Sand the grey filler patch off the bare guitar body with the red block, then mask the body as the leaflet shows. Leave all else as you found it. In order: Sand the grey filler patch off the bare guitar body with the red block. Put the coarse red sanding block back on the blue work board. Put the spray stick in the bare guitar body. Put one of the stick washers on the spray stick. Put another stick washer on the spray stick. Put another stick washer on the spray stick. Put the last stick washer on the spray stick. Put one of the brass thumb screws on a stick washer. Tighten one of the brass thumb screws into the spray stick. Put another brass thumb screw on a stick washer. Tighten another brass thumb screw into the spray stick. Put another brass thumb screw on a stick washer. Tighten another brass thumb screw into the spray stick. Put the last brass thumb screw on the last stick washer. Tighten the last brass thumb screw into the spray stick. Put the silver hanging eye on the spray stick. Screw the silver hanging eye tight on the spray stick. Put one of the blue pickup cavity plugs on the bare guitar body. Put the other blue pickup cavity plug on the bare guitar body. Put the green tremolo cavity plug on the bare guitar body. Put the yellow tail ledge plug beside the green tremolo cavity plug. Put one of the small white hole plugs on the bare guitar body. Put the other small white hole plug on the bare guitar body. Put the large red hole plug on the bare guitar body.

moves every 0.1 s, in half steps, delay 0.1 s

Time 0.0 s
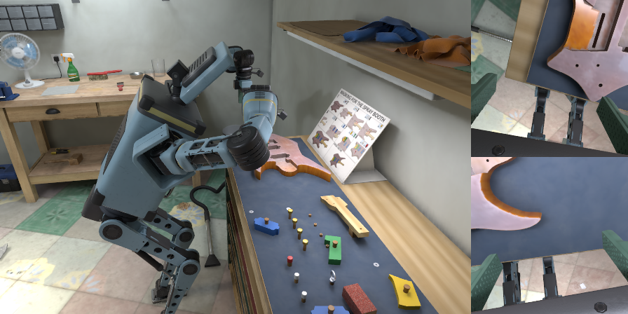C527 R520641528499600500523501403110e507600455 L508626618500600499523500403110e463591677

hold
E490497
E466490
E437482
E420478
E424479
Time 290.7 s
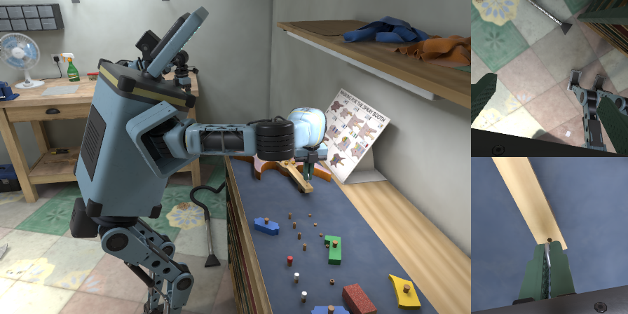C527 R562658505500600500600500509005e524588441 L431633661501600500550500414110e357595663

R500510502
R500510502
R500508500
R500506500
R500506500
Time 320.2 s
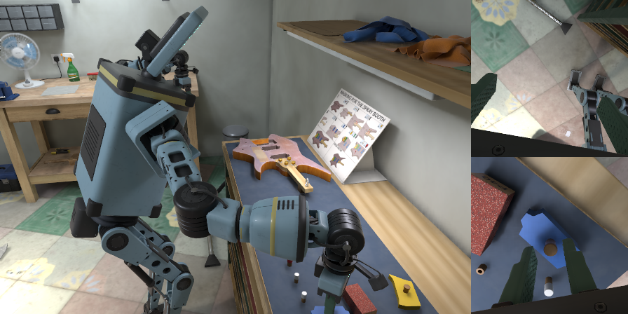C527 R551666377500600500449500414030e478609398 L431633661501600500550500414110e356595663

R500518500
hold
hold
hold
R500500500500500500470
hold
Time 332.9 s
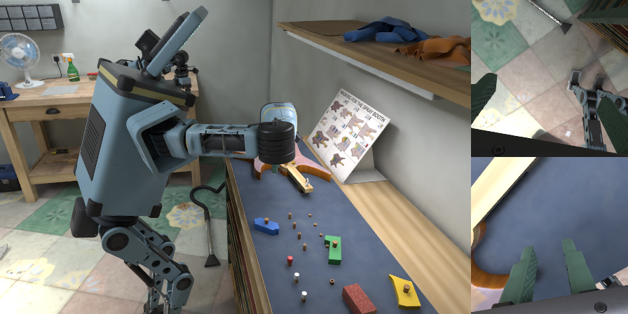C527 R534654514503600500474501403029e525589442 L431633661501600500550500414110e356594663

R477500398500502502500
R479500398
R480500396498502502500
R477500398
R475502398498500502500
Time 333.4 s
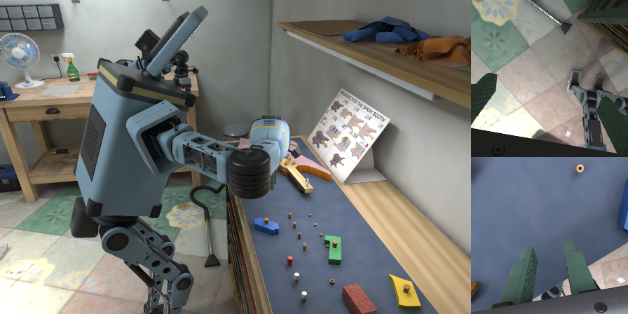C527 R527654487502600500473501404029e507597416 L431633661501600500550500414110e356594663

R475504398498500504500e399540433
R477508400e401544445
R483518418500502502500
R487526440
R492528466
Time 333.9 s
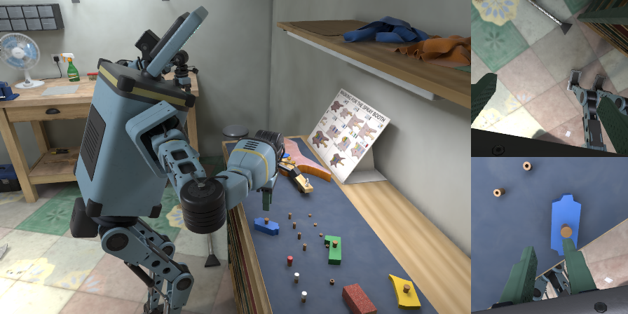C527 R522656464500600500473500404029e481607399 L431633660501600500550500414110e356595663

R496524484
R500514496
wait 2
R500500500
R500502500
R502510496
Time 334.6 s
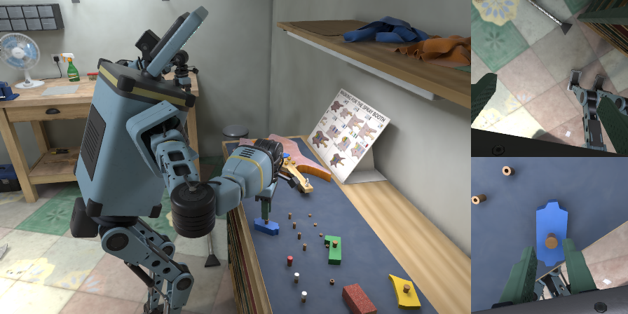C527 R521661459500600500473500404029e476608397 L431633661501600500551500414110e356595663

R502520494
R502526496500498500500
R500528498
R500524500
R502516500
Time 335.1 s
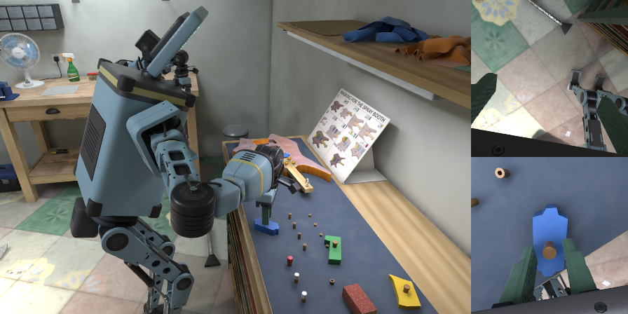C527 R521665458500600500473500404029e475608397 L431633661501600500550500414110e356595663

hold
R500502500
hold
hold
R500500500500500500471
hold
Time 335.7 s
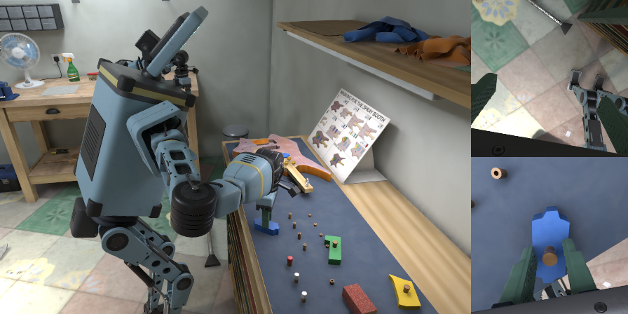C527 R521668458500600500473500404029e475608397 L431633661501600500550500414110e356595663

hold
hold
hold
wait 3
R498478500e496510500
R498452502
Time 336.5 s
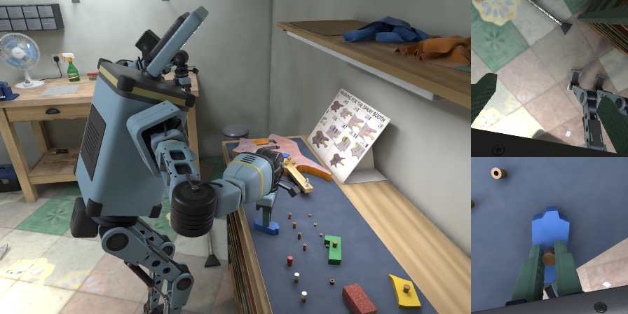C527 R521668458500600500473500404013e475608397 L431633661501600500550500414110e356595663

R502426514
R504414530
R507434562500490500500
R511464592500480500500
R514486608500478500500
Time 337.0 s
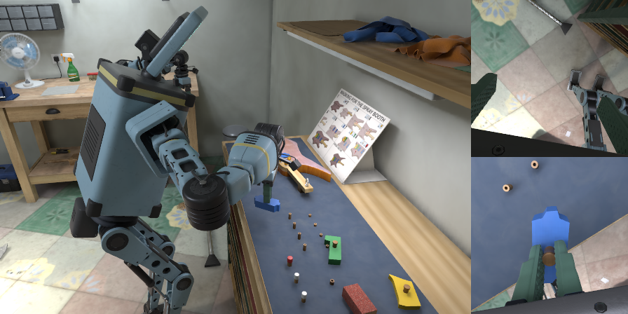C527 R522650467500600500478500402013e483605400 L431633660501600500551500414110e356595663

R514496610500480500500
R512500610500480500500
R512502610502480500500e591458585
R512502610502480500500e579458593
R514498608502480500500
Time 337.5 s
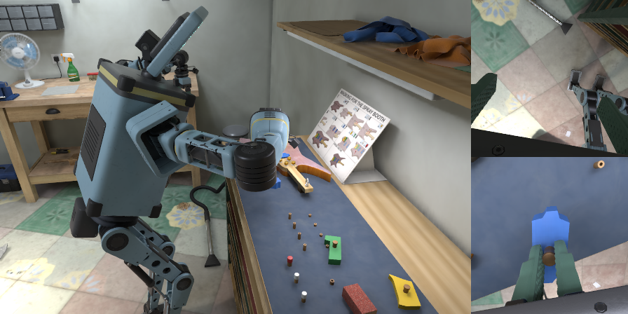C527 R526650497500600499497499400013e510594420 L431633661501600500550500414110e356595663

R512500608500478500500
R512500608500478500500
R512500610502480500500e544482609
R512500608502480500500e534484607
R512500608502480500500e526488606
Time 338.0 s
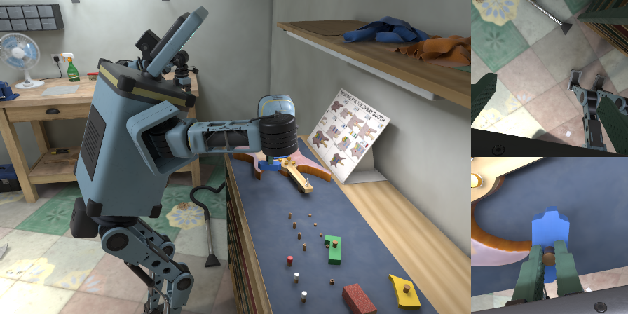C527 R529650523500600499515499401013e527587448 L431633661501600500550500414110e356595663

R512498608502480500500
R512502606500480500500
R510500608500480500500
R510500608502480500500
R512500606502480500500e491502604
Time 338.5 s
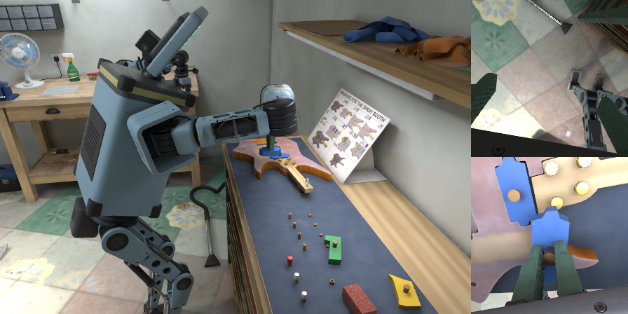C527 R533650555499600499535499406013e531586477 L431633661501600500550500414110e356595663

R512502606500478498500
R513506602500478498500
R511518586500484500500
R509526564502490500500
R505528536
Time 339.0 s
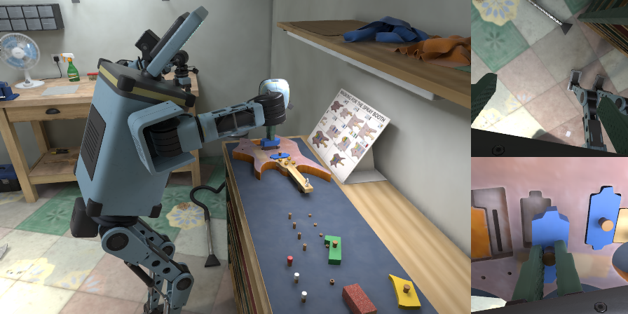C527 R537652582499600499551499414013e527589505 L431633661501600500551500414110e356595663

R504524514
R504514502
R502504500
hold
hold
R502504500500498498500
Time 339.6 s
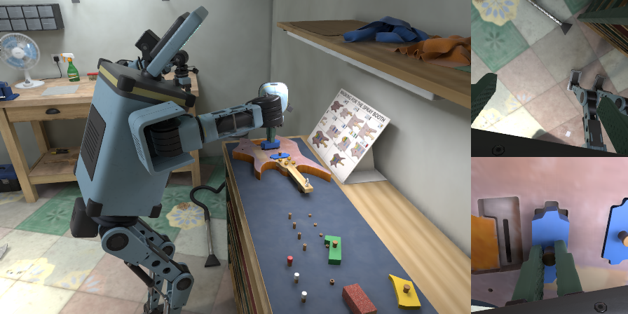C527 R537656585500600500552500414013e525593510 L431633661501600500550500414110e356595663

R504506500502498498500
R504508500
R502508500
R500508500
R500508500
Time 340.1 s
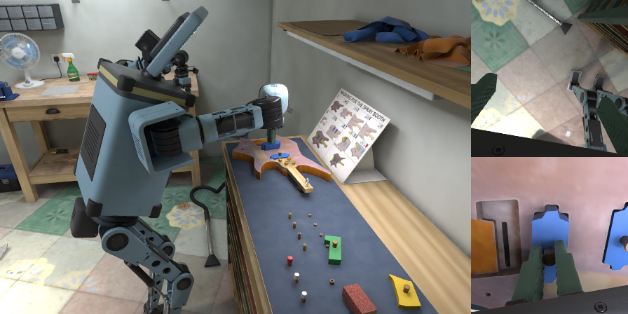C527 R538658585501600501553500415013e525594510 L431633661501600500550500414110e356595663

R500510500
R500510500
R500510498
hold
hold
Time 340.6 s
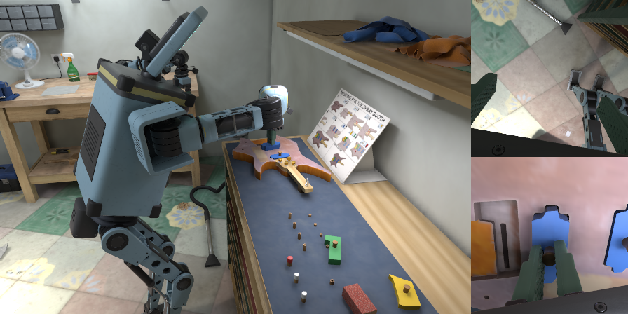C527 R538659585501600501553500415013e525595510 L431633660501600500551500414110e356595663

hold
R500514500
R500522500e498502504
R500526500
R500530500
R500536498
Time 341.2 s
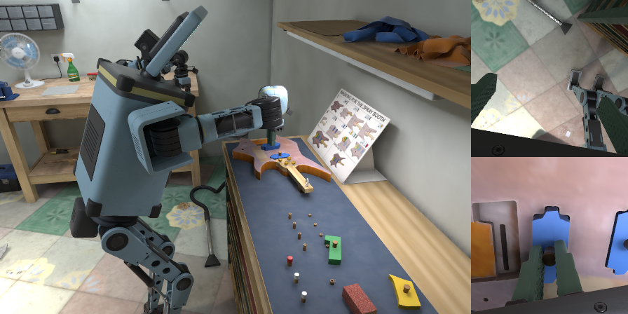C527 R538660585501600501552500415013e525594510 L431633660501600500551500414110e356594663

R500538498
R500538500
R500538500
R500540500
R500546500
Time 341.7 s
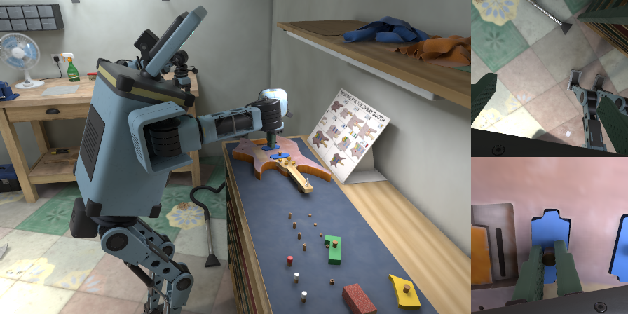C527 R538664585501600501552500415013e525596511 L431633660501600500550500414110e356594663

R500548500
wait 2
R500530500
R500516500
R500506500
R500500500
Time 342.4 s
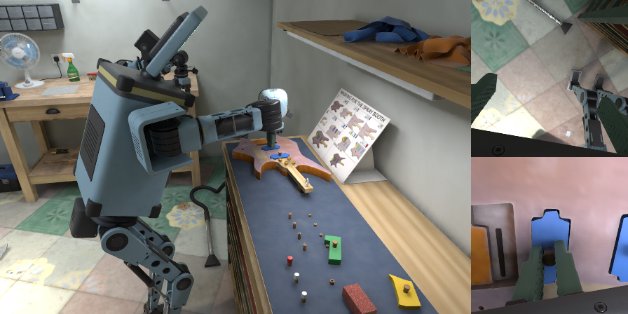C527 R538664585501600501552500415013e525596510 L431633660501600500550500414110e356595663

R500498500
hold
hold
hold
R500498500500500500510
hold
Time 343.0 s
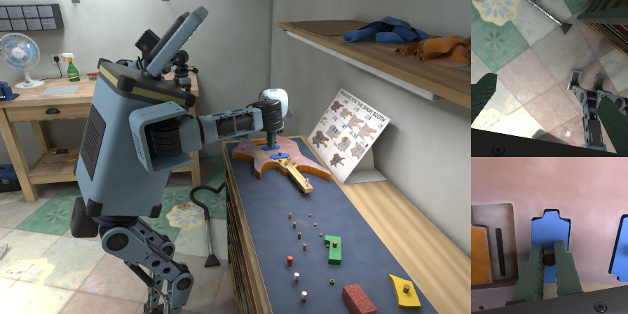C527 R538664585501600501552500415013e525596510 L431633661501600500551500414110e356594663

hold
hold
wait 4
R498504500
hold
R500502500
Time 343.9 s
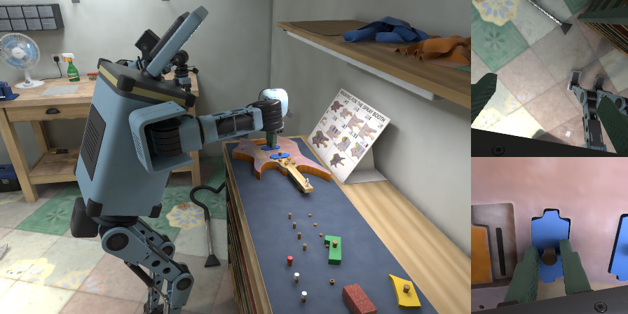C527 R538663585501600501552500415023e525596510 L431633661501600500550500414110e356594663

hold
hold
R500478500500500500506
R500456494
R509452460500498500500e515466458
R517464422500494500500e525466422
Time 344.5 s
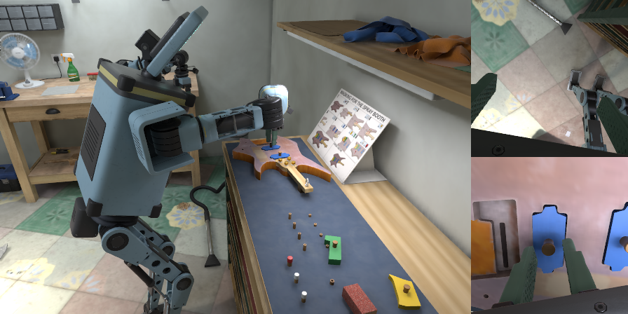C527 R538658584501600501553500415029e525594509 L431633661501600500550500414110e356594663

R523480402500494500500
R522492396500494500500
R521500396498492500500
R523498396498492500500
R521500396498494502500e503498404
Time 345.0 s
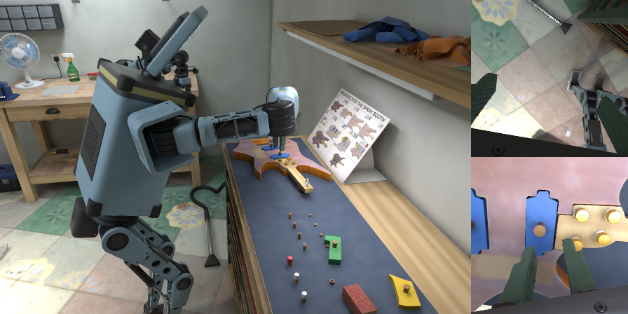C527 R543654557501600501558500419029e532589485 L431633661501600500550500414110e356594663

R522500394500494502500e495492400
R522500394500492500500
R523498396498492500500
R523502396498494500500
R523500396498494500500
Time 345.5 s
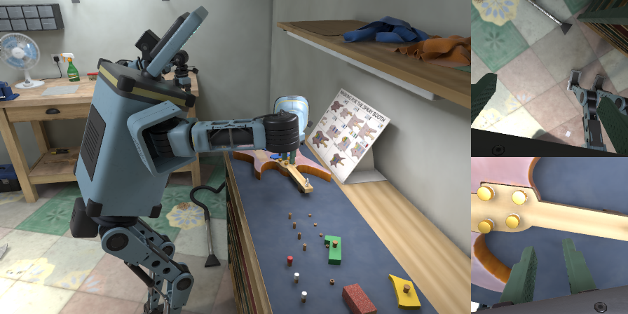C527 R549654529501600501563500423029e530590458 L431633661501600500550500414110e356595663

R522500394498494500500
R522500394498494500500e465504419
R521500396500492500500
R521500396500492502500
R522500394498494502500
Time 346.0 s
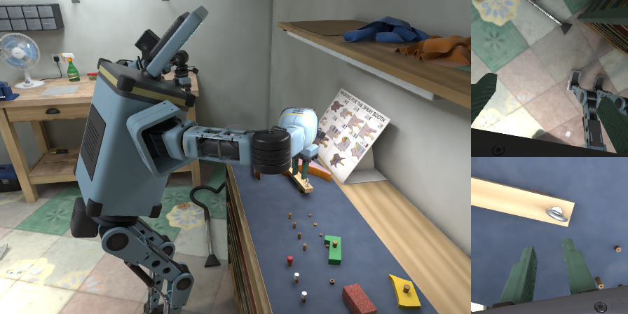C527 R555654500501600501568500427029e521592434 L431633661501600500550500414110e356594663

R522500394498494500500
R521500396498494500500
R521500396498494500500
R521500396500494500500
R522500394500494500500
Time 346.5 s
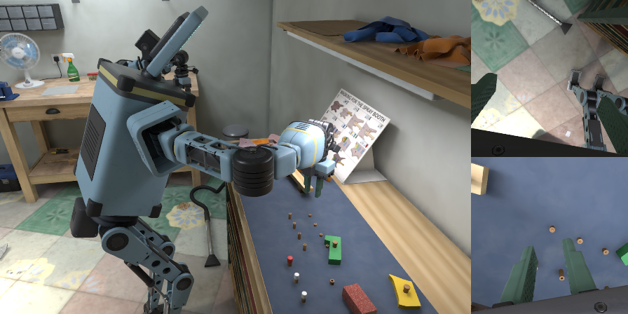C527 R560654472500600500573500431029e509597418 L431633661501600500550500414110e356594663

R522500394498492500500
R521500396498492500500
R521506396500492500500
R519512400500492500500
R515524420
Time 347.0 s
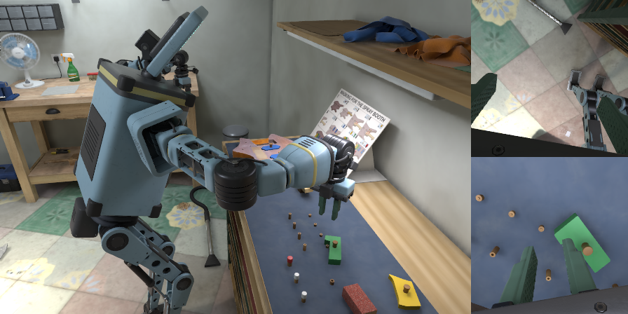C527 R566654444500600500577500436029e499600409 L431633661501600500550500414110e356594663

R511536446498498500500
R506536470
R504528488
R502514498
hold
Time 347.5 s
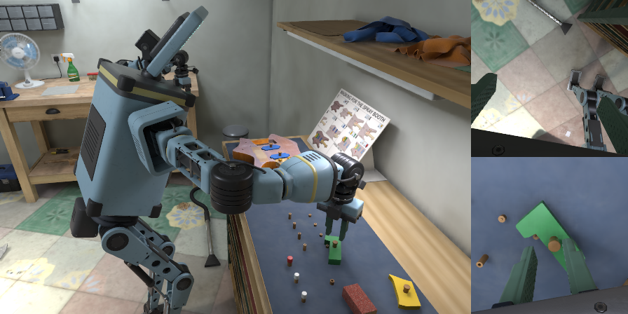C527 R568662433500600500578500438029e496601407 L431633661501600500551500414110e356594663

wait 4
R500500502
hold
hold
hold
R500508492
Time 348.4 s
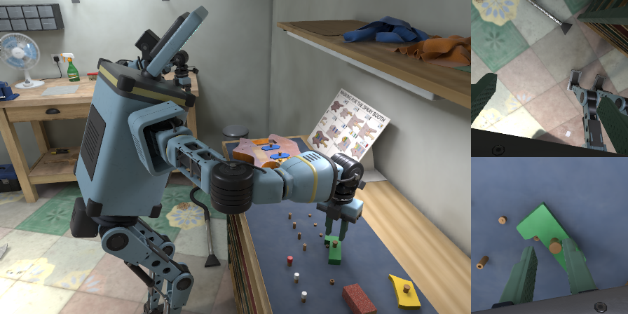C527 R568662434500600500578499438029e497601407 L431633661501600500550500414110e356594663

R502518486
R502526490
R502530496
R500526500
R500518500
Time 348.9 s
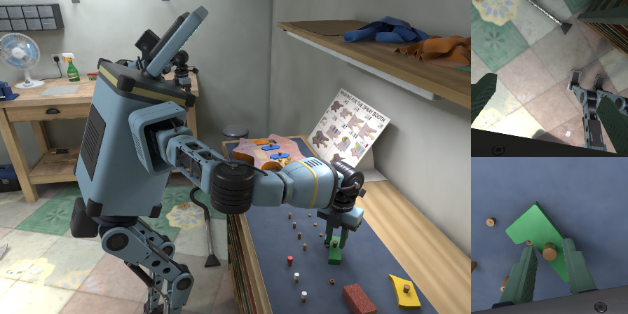C527 R568667432500600499578500438029e497601407 L431633661501600500550500414110e356594663

hold
hold
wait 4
R500500498
hold
hold
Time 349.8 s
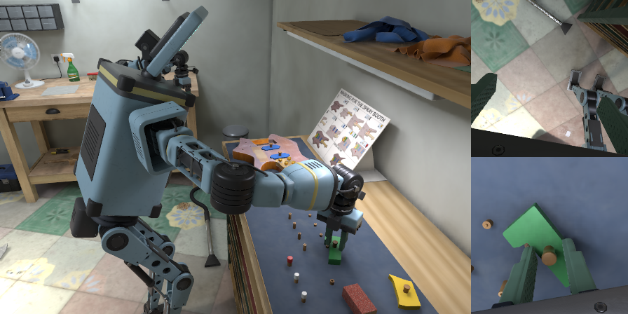C527 R568669431500600499578499438029e497601408 L431633661501600500550500414110e356594663

hold
R500500500500498500471
hold
hold
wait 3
R500476500
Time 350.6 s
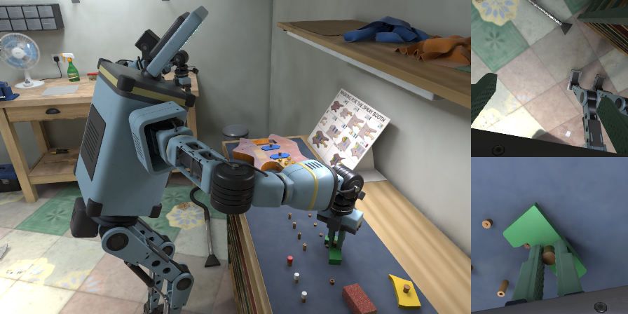C527 R568669431500600500579499438013e497601408 L431633661501600500550500414110e356594663

R498448500
R498420504
R498404512500502502500
R491418544500508502500
R483446580500514500500
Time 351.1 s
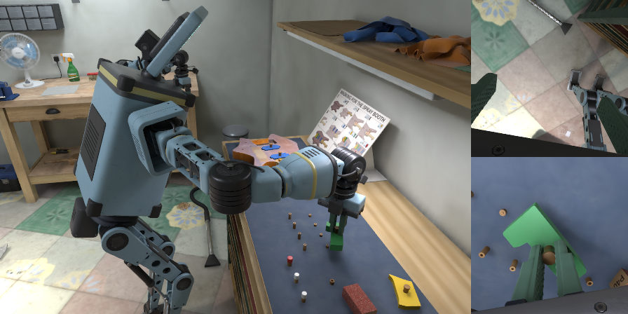C527 R568657432500600500579499438013e496600407 L431633661501600500550500414110e356594663

R479474600500518500500
R478490608500520500500
R476500610500518500500
R476500610502518500500
R476500610502520500500e542486535
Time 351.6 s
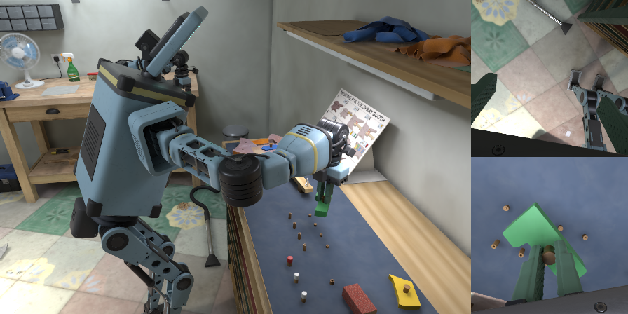C527 R563646458500600499568499426013e503598412 L431633661501600500551500414110e356594663

R478500610502520500500
R478498608502518500500
R476502608500518502500
R476500610500520500500
R476500610500520500500e547486569
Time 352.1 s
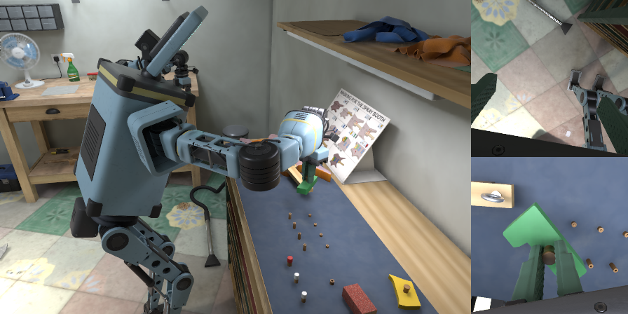C527 R557646487500600499554500416013e515596424 L431633661501600500550500414110e356594663

R476500608502518500500e543484573
R476498608502518500500e541488579
R476498610502520500500e537490581
R474502610500520500500e535492591
R476498610500518500500e529490592
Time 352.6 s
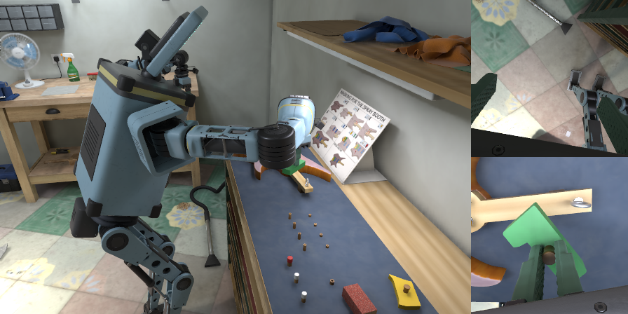C527 R550646517500600500538500407013e526592445 L431633660500600500550500414110e356595663

R476500608502518500500e523492594
R476500608502518500500e517494596
R476500608500518500500e511494600
R474500608500520500500e505498602
R474500608502520500500e497496600
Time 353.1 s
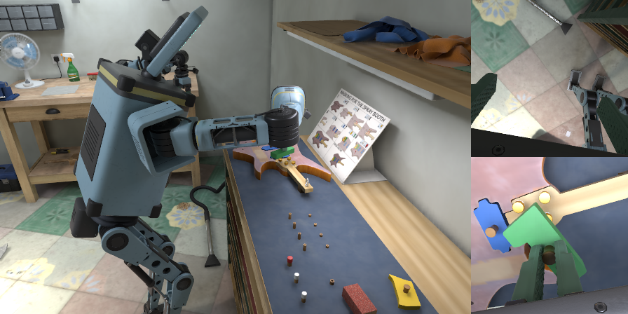C527 R544646546499600499521499402013e532590472 L431633660501600500550500414110e356595663

R476498608502518500500
R476498608500518500500
R474502608500518500500
R474500608502518498500
R474506608502520498500
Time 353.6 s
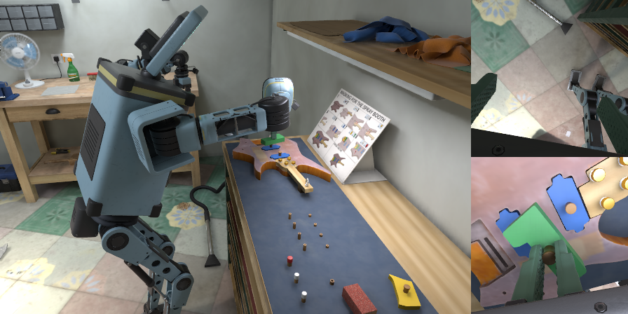C527 R538646576499600499503499400013e528590501 L431633661501600500550500414110e356594663

R477512602500520500500e448504605
R485530574500514500500
R493542542
R500542514
R502532502
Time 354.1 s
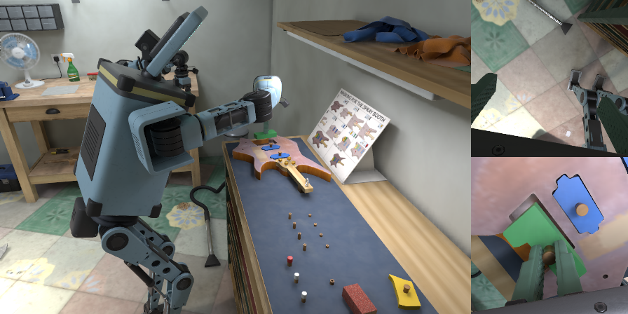C527 R533652598499600499489499401013e518594523 L431633661501600500550500414110e356595663

R500516498
R500504500
hold
hold
R500500500
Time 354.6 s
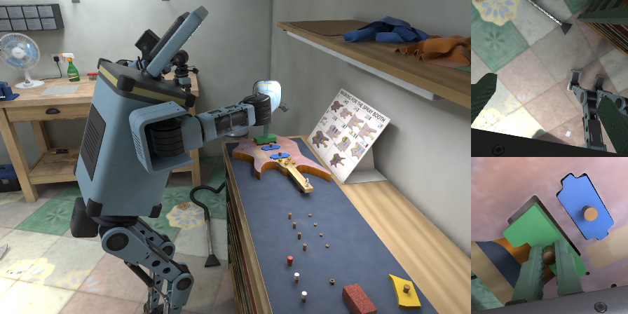C527 R533656598500600500489500401013e518597524 L431633661501600500550500414110e356594663

hold
R500502500
R504506500
R508510502498500500500
R506514502
R502514500
R500512500
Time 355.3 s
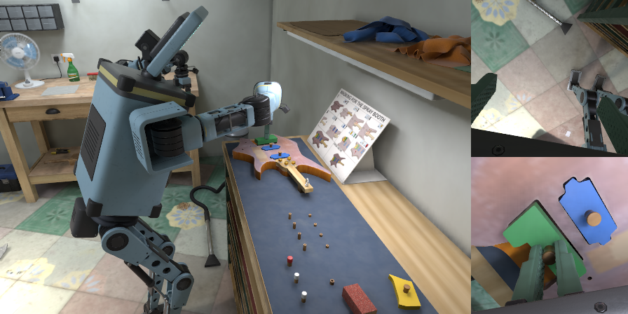C527 R535658598500600499489499401013e517598525 L431633661501600500551500414110e356594663

R500510500
R500510500
R500510500
R500510500
R500510500498500500500
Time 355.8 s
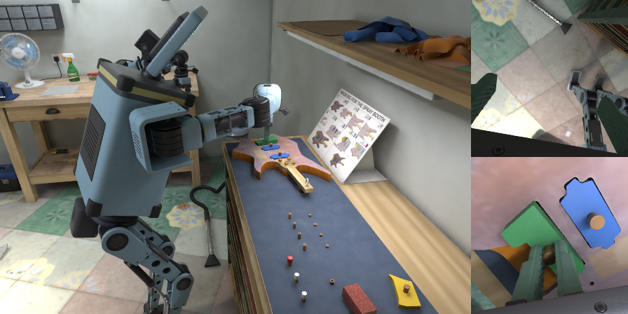C527 R534660598500600499489499401013e517599525 L431633660501600500550500414110e356594663

hold
hold
R502500500
R502492500
R502488500
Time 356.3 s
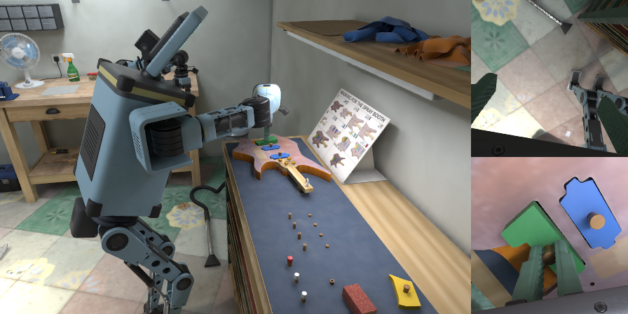C527 R534660598501600499489500401013e517599525 L431633660501600500550500414110e356595663

R498486500
hold
R500496500
hold
hold
